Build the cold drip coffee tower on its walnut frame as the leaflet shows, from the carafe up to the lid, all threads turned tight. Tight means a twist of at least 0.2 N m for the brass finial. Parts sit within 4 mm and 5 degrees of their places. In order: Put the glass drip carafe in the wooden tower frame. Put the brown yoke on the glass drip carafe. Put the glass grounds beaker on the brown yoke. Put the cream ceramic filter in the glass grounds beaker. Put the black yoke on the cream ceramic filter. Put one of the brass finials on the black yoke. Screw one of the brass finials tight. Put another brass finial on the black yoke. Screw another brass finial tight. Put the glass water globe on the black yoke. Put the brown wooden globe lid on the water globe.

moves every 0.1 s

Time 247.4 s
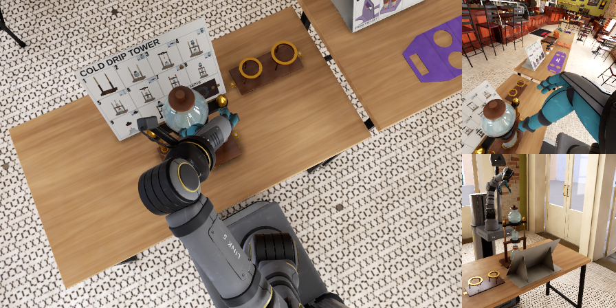C577 R490654301469584545589509546070t513498605i518581606m504581606e524654213

done
